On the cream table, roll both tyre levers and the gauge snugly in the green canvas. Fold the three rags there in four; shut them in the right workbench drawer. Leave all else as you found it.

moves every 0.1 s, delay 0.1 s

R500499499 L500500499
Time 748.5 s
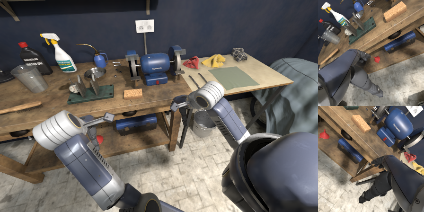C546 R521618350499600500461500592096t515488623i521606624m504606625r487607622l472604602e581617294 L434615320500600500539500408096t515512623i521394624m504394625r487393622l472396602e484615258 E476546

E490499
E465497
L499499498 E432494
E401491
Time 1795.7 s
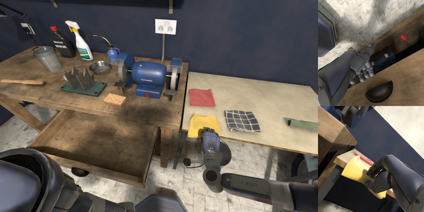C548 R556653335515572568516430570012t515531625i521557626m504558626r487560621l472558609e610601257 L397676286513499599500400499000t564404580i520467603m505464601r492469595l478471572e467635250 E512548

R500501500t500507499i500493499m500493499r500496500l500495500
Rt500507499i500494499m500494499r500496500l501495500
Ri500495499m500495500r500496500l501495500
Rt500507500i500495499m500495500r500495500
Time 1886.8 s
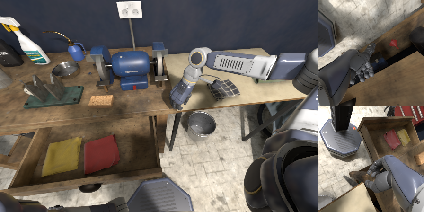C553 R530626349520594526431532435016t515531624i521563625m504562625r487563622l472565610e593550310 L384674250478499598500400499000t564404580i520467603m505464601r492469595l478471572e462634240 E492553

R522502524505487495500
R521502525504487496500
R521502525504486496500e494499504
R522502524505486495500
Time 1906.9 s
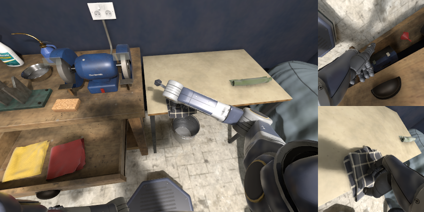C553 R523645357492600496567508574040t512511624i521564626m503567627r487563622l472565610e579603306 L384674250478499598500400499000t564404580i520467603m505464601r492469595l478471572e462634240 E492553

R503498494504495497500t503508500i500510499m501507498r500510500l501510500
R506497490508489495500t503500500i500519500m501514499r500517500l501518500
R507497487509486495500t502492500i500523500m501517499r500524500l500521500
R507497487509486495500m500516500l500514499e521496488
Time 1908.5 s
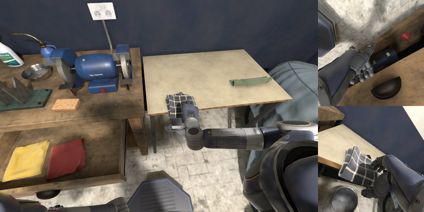C553 R532650348501585552507448585070t515504625i521589626m504590626r487589621l473590609e603595289 L384675250478499598500400499000t564404580i520467603m505464601r492469595l478471572e462634240 E492553

R502509497511492498500
R502509497511492498500e501497501
R501507499511494499500
R500504502511496501500
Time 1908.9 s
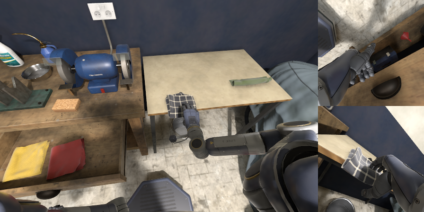C553 R532653348497575566497434575070t515504625i521589626m504590626r487589621l473590609e603594289 L384675250478499598500400499000t564404580i520467603m505464601r492469595l478471572e462634240 E492553

R500502503511496501500e498509495
R500502504511496501500e501514485
R500503503511497501500e501520477
R500502503511497501500e499520477
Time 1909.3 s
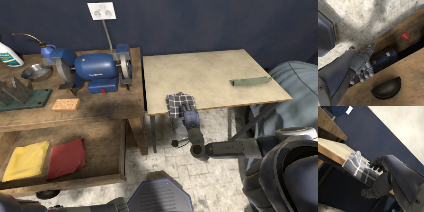C553 R532654350493563577494422563070t515504625i521589626m504590626r487589621l473590609e603600283 L384674250478499598500400499000t564404580i520467603m505464601r492469595l478471572e462634240 E492553

R499502503512496502500e497517482
R499503503511496501500e495513489
R500502501506498501500
hold
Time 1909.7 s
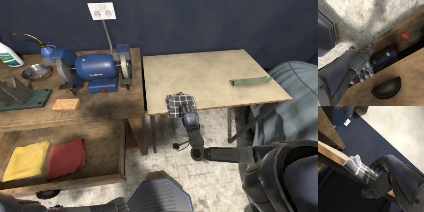C553 R532654352488553584493415553070t515504625i521589626m504590626r487589621l473590609e601606278 L384675250478499598500400499000t564404580i520467603m505464601r492469595l478471572e462634240 E492553

hold
R499500504501500499500t500504500i500498500m500496500r500495500l500496500
R498500509t500505500i500497500m500495500r500494500l500495500
R497500509i500497500l500497500
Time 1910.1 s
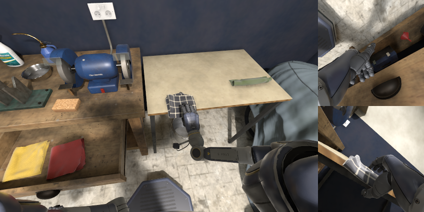C553 R531655354489553584492415552063t515508625i521587626m504586626r487585621l473584611e601606279 L384675250478499598500400499000t564404580i520467603m505464601r492469595l478471572e462634240 E492553

R498499507t500504500i500497500m500495500r500495500l499501499
R499497505t500504500i500496500m500495500r500495500l499503498
R500496503t500504500m500495500r500495500l499503498
R500494500t500504500i500496500m500494500r500495500l499508498
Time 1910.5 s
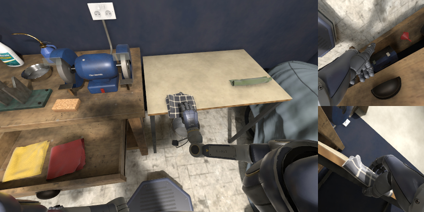C553 R531654356489553584493415552055t515512625i521583626m504581626r487580621l473583611e600606280 L384675250478499598500400499000t564404580i520467603m505464601r492469595l478471572e462634240 E492553

R500493498t500504500i500496500m500494500r500495500
R500493497t500504500i500496500m500494500r500495500
R500493497t500504500i500495500m500494500r500495500
R501493496t500504500i500495500m500494500r500495500
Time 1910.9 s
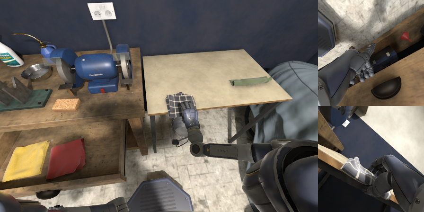C553 R531651356489553584492415552045t515516625i521578626m504573626r487574621l472590609e601605279 L384675250478499598500400499000t564404580i520467603m505464601r492469595l478471572e462634240 E492553

R501494496t500504500i500494500m500494500r500496500
R500495497t500504500i500494500m500494500r500496500
R500496497t500504500i500494500m500494500r500496500
R500496496t500504500i500494500m500494500r500496500
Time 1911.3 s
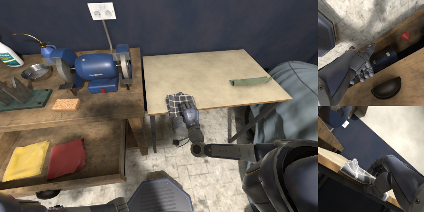C553 R531649354489553584493415552031t515521625i521570626m504565626r487568621l472590609e602604279 L384675250478499598500400499000t564404580i520467603m505464601r492469595l478471572e462634240 E492553

R500497496t500504500i500493500m500494500r500496500
R500498496t500505500i500493500m500494500r500496500
R501499497t500505500i500493500m500494500r500496500
R501500497t500505500i500493500m500494500r500496500
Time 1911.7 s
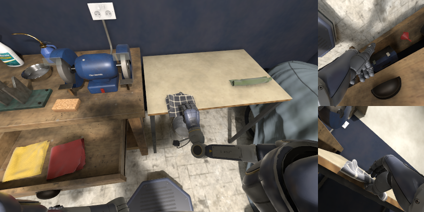C553 R531648353489553584493415552018t515526625i521562626m504558626r487563621l472590609e603603278 L384675250478499598500400499000t564404580i520467603m505464601r492469595l478471572e462634240 E492553

R500501497t500505500i500493500m500494500r500496500
R500502497t500505499i500493499m500494499r500496500
R500502498t500505499i500493499m500494499r500496500
R500502498t500505500i500494500m500494500r500496500
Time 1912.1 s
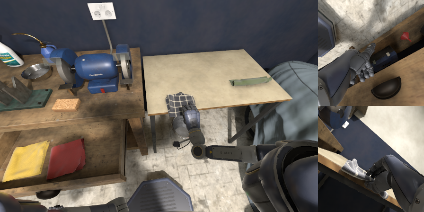C553 R532649352489553584493415552005t515532624i521553625m504550625r487558621l472590609e603604278 L384675250478499598500400499000t564404580i520467603m505464601r492469595l478471572e462634240 E492553

R500502497t500503500i500495500m500495500r500495500
R500502498t500503501i500494499r500495500
R500502498t500506500r500495500
Rr500495500
